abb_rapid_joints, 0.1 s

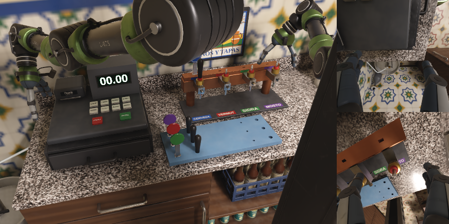R joints 20 38 67 42 -100 99, 681 -357 1124, 4 1 -100, -34 -94 -3, 126, tips 0 -75 146, 12 73 147, -12 74 146. L joints 35 63 24 -29 -116 -48, 580 627 1149, 0 0 -100, -99 12 0, 126, tips 0 75 145, 12 -74 147, -12 -74 147. Torso joints 825. Base. Camera -289 327 1687, 79 -15 -60, -21 -98 -4
T_ROB_R: MoveAbsJ [20.1,38.1,67.0,42.3,-99.9,98.9], vmax, fine, tool0;
T_ROB_R: g_MoveTo 126.1;
T_ROB_R: Set_thumb [0.0,-74.7,145.5];
T_ROB_R: Set_index [11.5,73.1,146.5];
T_ROB_R: Set_middle [-11.5,74.2,146.4];
T_ROB_L: MoveAbsJ [35.1,63.0,24.1,-28.5,-115.9,-48.0], vmax, fine, tool0;
T_ROB_L: g_MoveTo 126.1;
T_ROB_L: Set_thumb [0.0,75.2,145.4];
T_ROB_L: Set_index [11.5,-74.1,146.5];
T_ROB_L: Set_middle [-11.5,-74.1,146.5];
Set_torso [824.6];
Set_base [0.0,0.0,0.0];

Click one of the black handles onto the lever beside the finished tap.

T_ROB_R: MoveAbsJ [20.0,37.0,69.2,42.4,-100.6,99.7], vmax, fine, tool0;
T_ROB_R: g_MoveTo 113.2;
T_ROB_R: Set_thumb [0.0,-62.7,145.5];
T_ROB_R: Set_index [11.5,61.1,146.5];
T_ROB_R: Set_middle [-11.5,61.2,146.4];
T_ROB_L: MoveAbsJ [35.1,63.0,24.2,-28.5,-116.0,-48.0], vmax, fine, tool0;
